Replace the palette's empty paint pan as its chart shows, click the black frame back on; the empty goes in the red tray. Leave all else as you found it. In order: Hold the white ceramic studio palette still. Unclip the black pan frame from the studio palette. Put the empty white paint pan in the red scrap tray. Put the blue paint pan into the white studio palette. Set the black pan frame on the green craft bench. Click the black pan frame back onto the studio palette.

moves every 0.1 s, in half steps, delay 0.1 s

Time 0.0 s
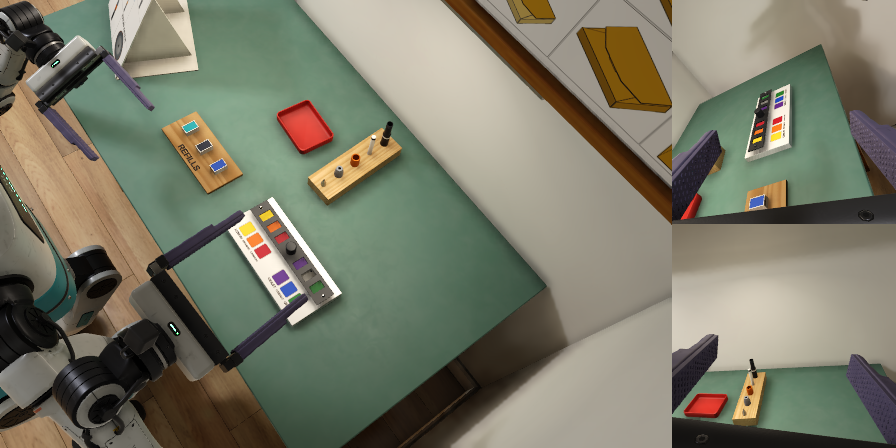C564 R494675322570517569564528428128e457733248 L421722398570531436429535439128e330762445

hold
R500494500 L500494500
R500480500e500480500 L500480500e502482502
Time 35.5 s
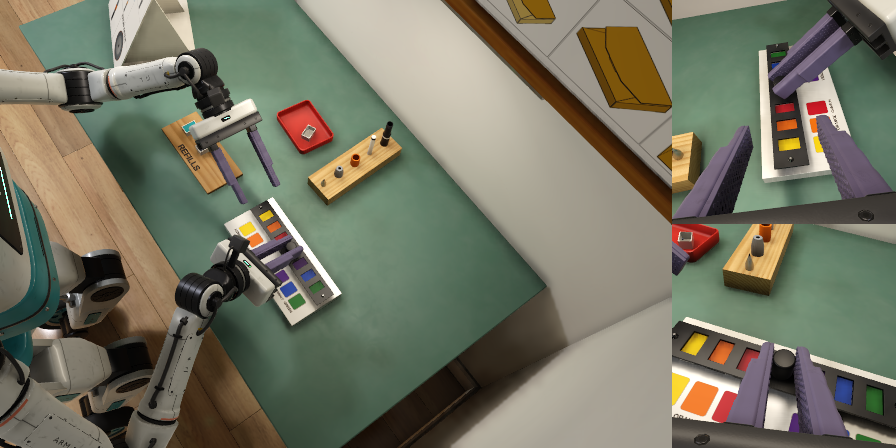C564 R502760362557558559572500431021e439747256 L484748384547558433418500443064e386743438

hold
hold
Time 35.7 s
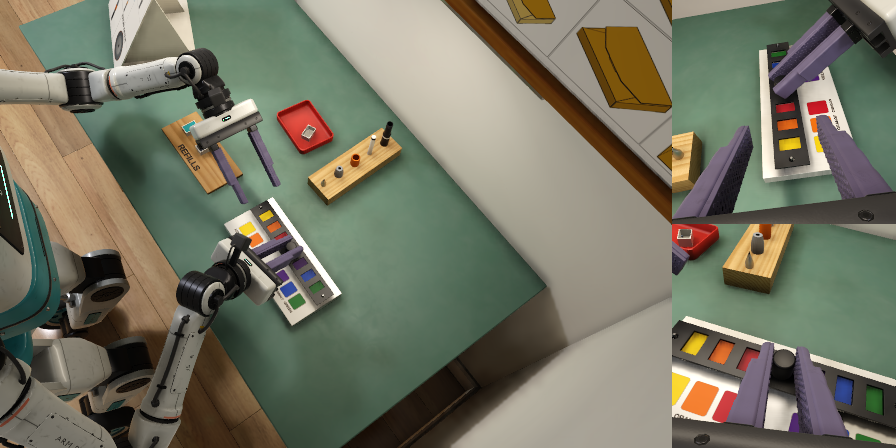C564 R502760362556559558572500431021e440746257 L484748384547558433418500443064e386743438

hold
hold
R500500498500502500523
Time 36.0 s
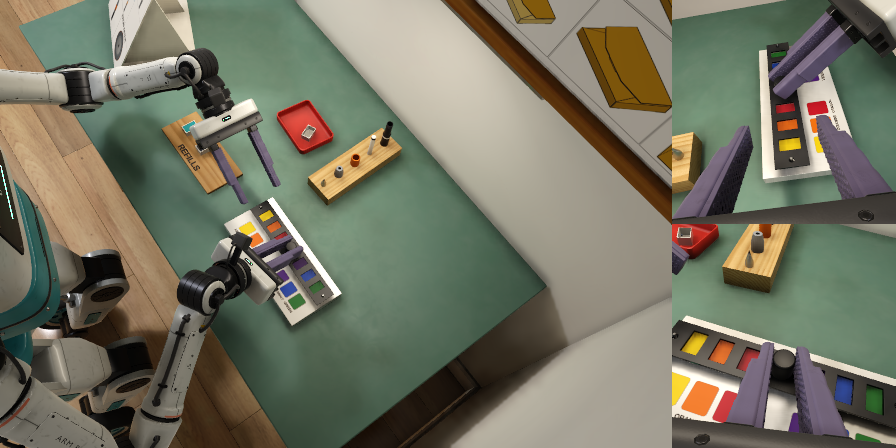C564 R502760362556560558572500431021e440746257 L484748384547558433418500443064e386743438

hold
hold
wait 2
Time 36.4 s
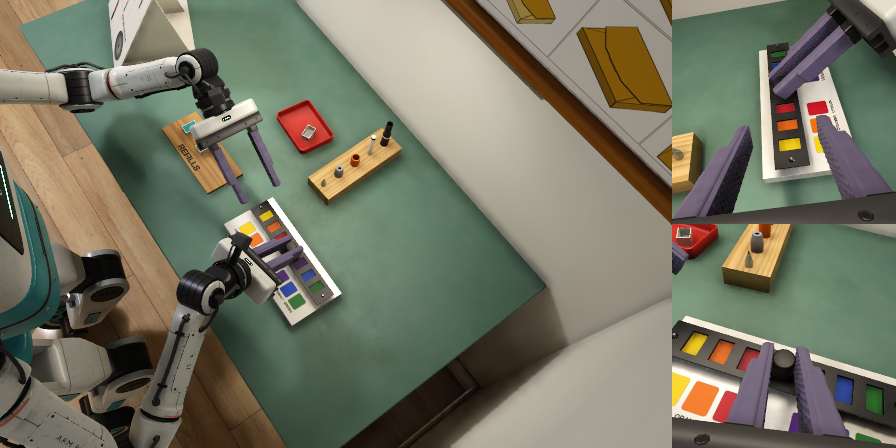C564 R502760362556560558572500431021e440746257 L484748384547558433418500443064e386743438

R500502500500500500500
R500498500500500500526
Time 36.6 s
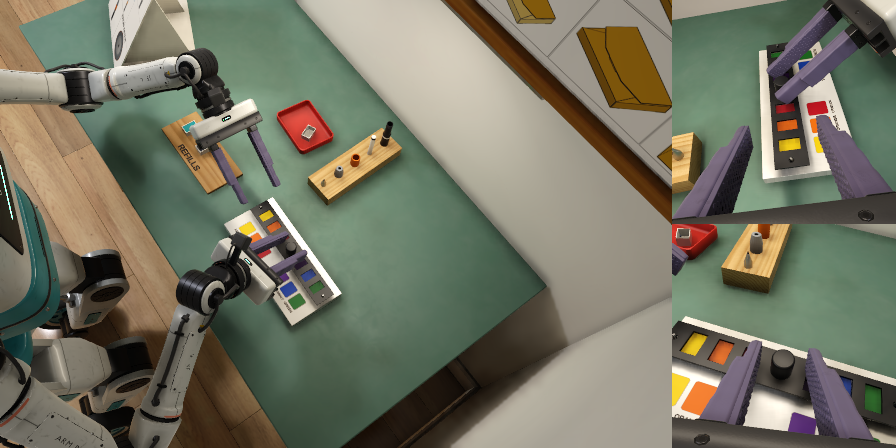C564 R502760362556559558572500430044e440746257 L484748384547558433418500443064e386743438

R498484499
R494464493
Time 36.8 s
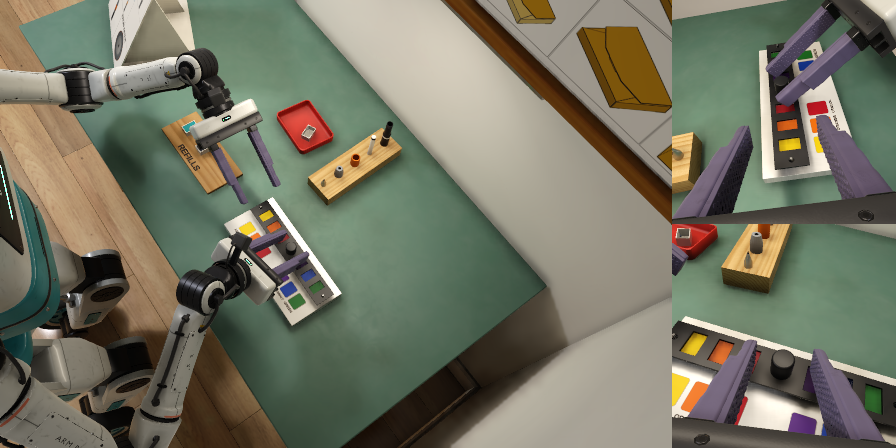C564 R502760362556559558572500430064e440746257 L484748384547558433418500443064e386743438

R481446480e507486488
R466440465e504480474
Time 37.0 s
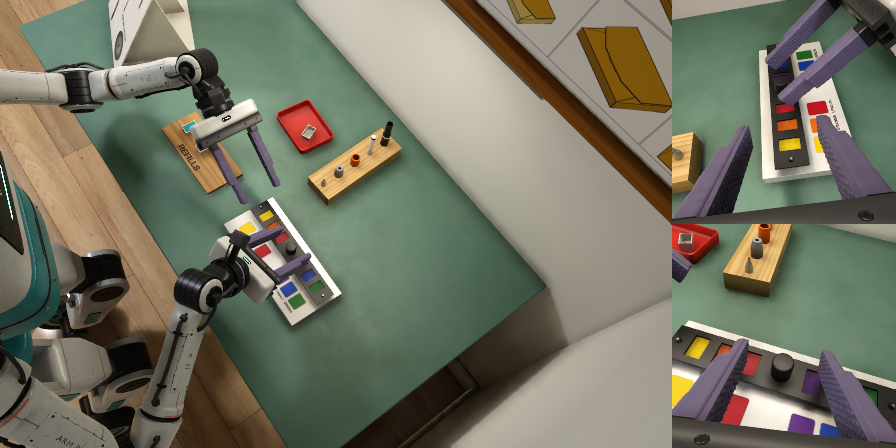C564 R501756361556559558572500430070e441745257 L484748384547558433418500443064e386743438

R458442457e501476463
R460448456e498474461
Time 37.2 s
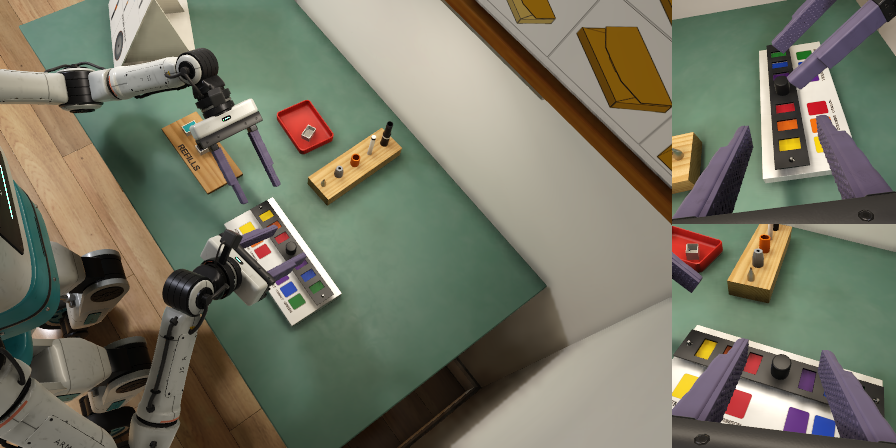C564 R498749358556559558572500430070e441743254 L484748384547558433418500443064e386743438

R466460465e498478469
R478472477
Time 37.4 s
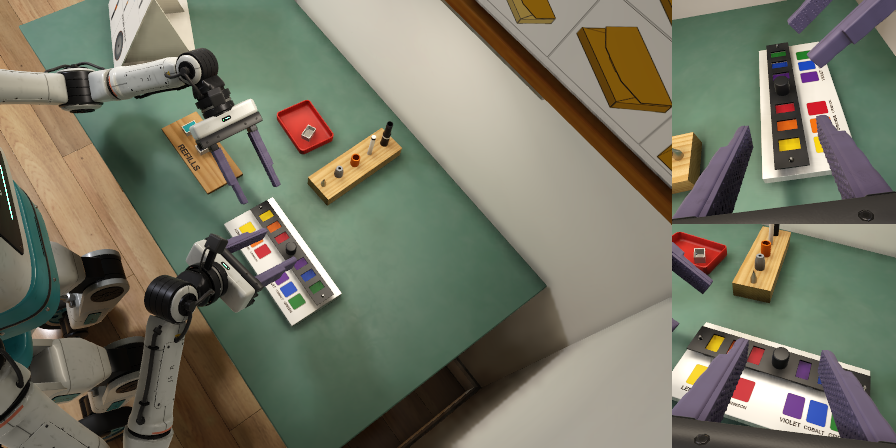C564 R493743353556559558572500430070e441740250 L484748384547558433418500443064e386743438

R489486488
hold
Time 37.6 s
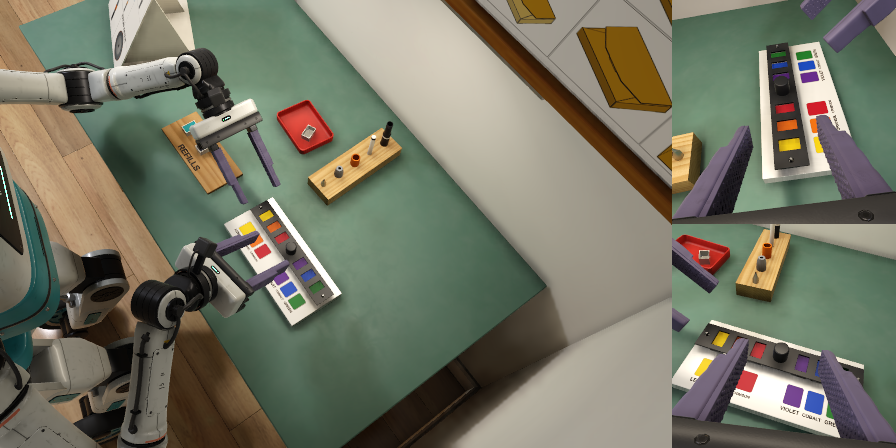C564 R490740350556559558572500430070e441738247 L484748384547558433418500443064e386743438

hold
hold
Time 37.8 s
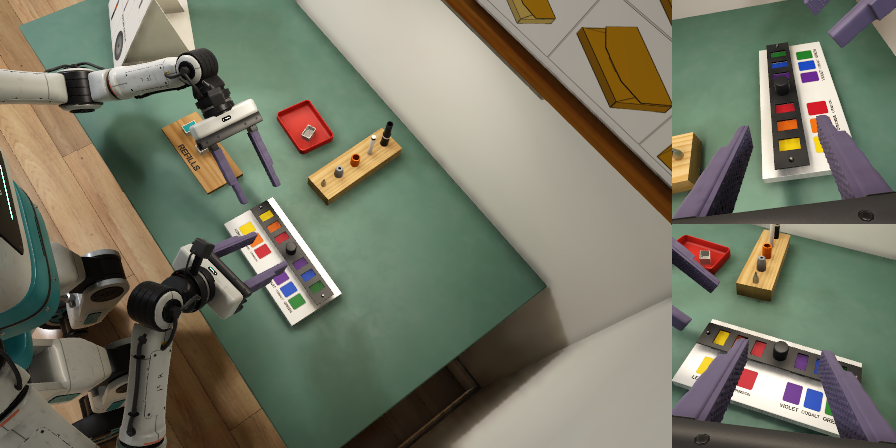C564 R490740350556559558572500430070e441738247 L484748384547558433418500443064e386743438

hold
hold
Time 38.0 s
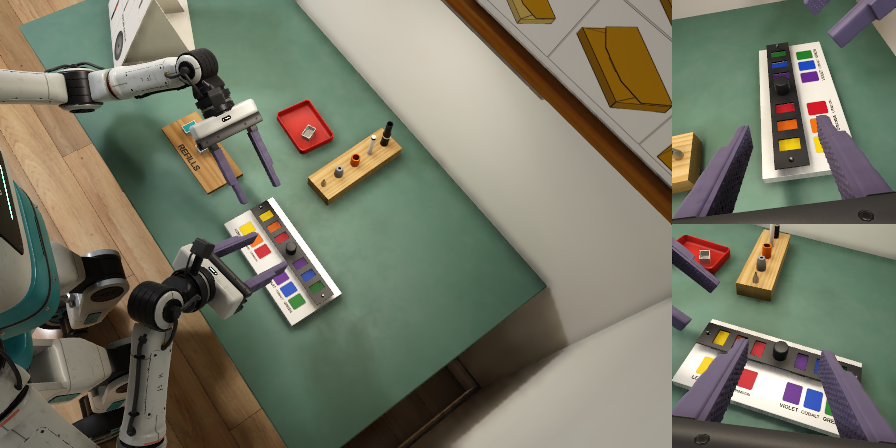C564 R490740350556559558572500430070e441738247 L484748384547558433418500443064e386743438

hold
hold
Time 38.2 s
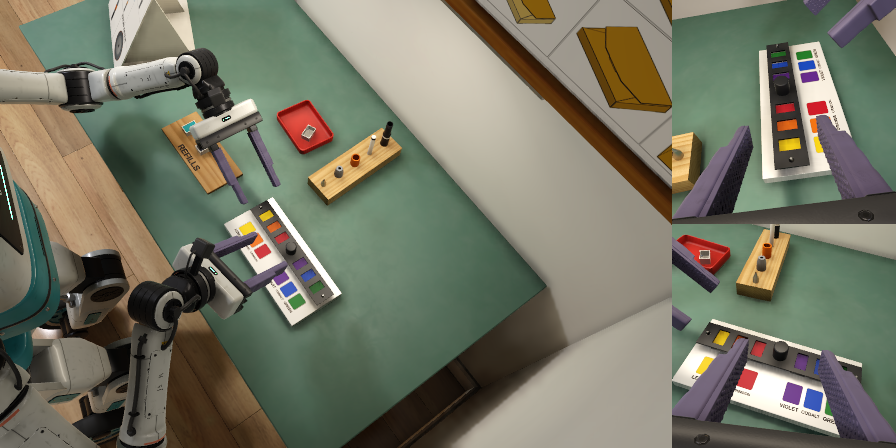C564 R490740350556559558572500430070e441738247 L484748384547558433418500443064e386743438

hold
hold
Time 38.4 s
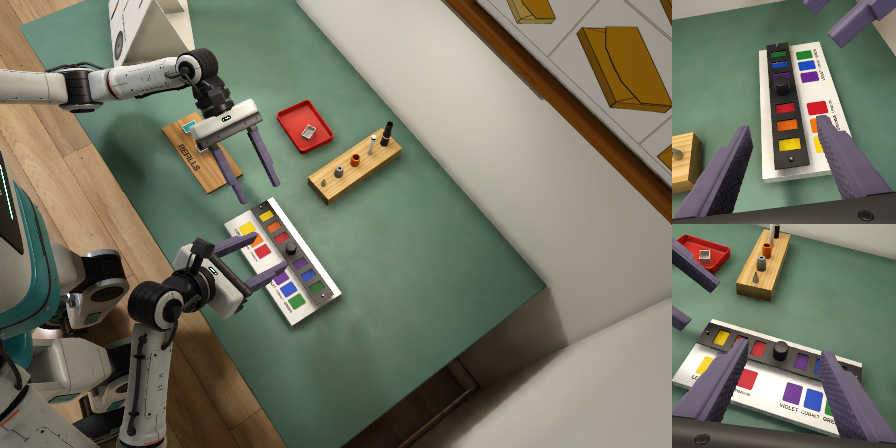C564 R490740350556559558572500430070e441738247 L484748384547558433418500443064e386743438

done
